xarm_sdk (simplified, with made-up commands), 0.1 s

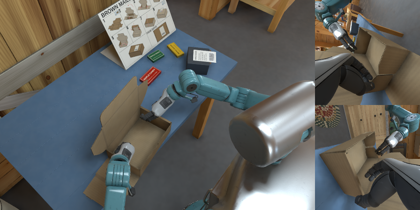R 539 -70 913, 61 6 -79, -12 99 -1, 54, tips 15 13 124, 21 82 126, 4 82 125. L 503 155 899, 53 9 -84, -18 98 -1, 5, tips 13 -36 124, 18 -56 124, 3 -56 124. Base. Camera 151 387 1823, 35 -45 -82, -77 -64 3
right.set_servo_cartesian([538.6, -69.5, 913.0, -178.9, 37.5, -172.7])
right.set_gripper_position(478)
right.move_thumb(15.0, 12.6, 124.4)
right.move_index(21.0, 81.6, 125.6)
right.move_middle(3.7, 81.6, 125.2)
left.set_servo_cartesian([503.1, 154.8, 898.5, -179.6, 32.5, -169.4])
left.set_gripper_position(45)
left.move_thumb(13.3, -35.6, 123.6)
left.move_index(18.3, -55.7, 124.5)
left.move_middle(3.1, -55.8, 124.5)
base.move(0.0, 0.0, 0.0)

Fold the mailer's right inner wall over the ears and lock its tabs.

right.set_servo_cartesian([519.4, -39.9, 923.6, -180.0, 28.8, -172.7])
right.set_gripper_position(482)
right.move_thumb(15.3, 12.0, 124.4)
right.move_index(21.0, 81.8, 125.6)
right.move_middle(3.8, 82.2, 125.9)
left.set_servo_cartesian([486.9, 157.9, 915.1, -175.1, 29.3, -167.1])
left.set_gripper_position(280)
left.move_thumb(14.3, -20.6, 124.6)
left.move_index(20.3, -71.7, 125.5)
left.move_middle(4.1, -71.8, 125.5)
base.move(0.1, 0.0, 0.0)
